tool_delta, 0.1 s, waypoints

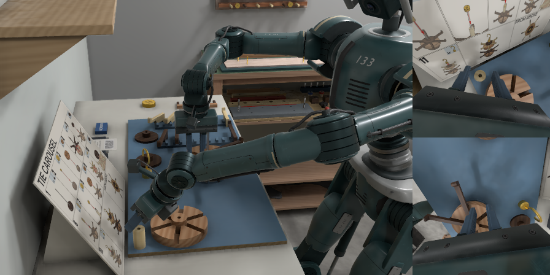R -25 640 1201, 0 100 3, -99 0 -13, 23. L -151 669 927, -52 80 30, 51 1 86, 48. Base. Camera 756, 0 44 90, 100 -1 0

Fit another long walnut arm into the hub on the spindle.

R439547499499500498500 L500500500500500500500 B500500500
